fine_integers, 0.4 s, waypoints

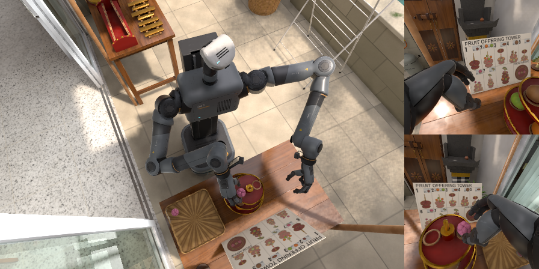R 538 -18 325, 17 45 -88, 93 -36 0, 48, tips 17 15 123, 26 79 124, 6 79 124, -13 40 66. L 574 265 230, 12 -54 -83, -98 -21 0, 47, tips 17 -15 123, 26 -79 125, 6 -79 124, -13 -41 66. Base. Camera 616 -182 1335, -36 8 -93, 29 96 -3
53801,-1833,32543,-23113,-15816,-5857,4816,1654,1450,12336,2648,7900,12420,560,7932,12398,-1312,4037,6629,57362,26460,23035,21009,-16981,6342,4725,1662,-1505,12345,2646,-7890,12472,560,-7870,12445,-1314,-4059,6647,0,0,0

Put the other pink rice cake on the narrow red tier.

57895,-8726,31394,-21657,-17038,-5862,4701,1662,1436,12336,2692,7906,12420,560,7970,12398,-1330,4015,6618,62185,17997,25042,20600,-18033,5733,4780,1671,-1472,12345,2623,-7946,12473,560,-7882,12441,-1336,-4071,6596,-1,0,-11
